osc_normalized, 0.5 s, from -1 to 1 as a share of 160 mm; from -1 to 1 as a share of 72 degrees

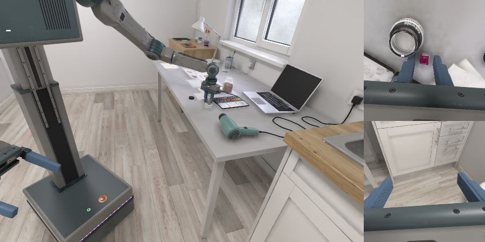R 575 -253 200, 80 46 -39, 54 -83 13, 110. L 461 712 16, 0 0 -100, -100 4 0, 30. Camera 953 -298 528, -48 71 -52, 81 59 6

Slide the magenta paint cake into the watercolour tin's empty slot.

[0.000, 0.000, 0.000, 0.000, 0.000, 0.000, -1.00, 0.000, 0.000, 0.000, 0.000, 0.000, 0.000, 0.79]
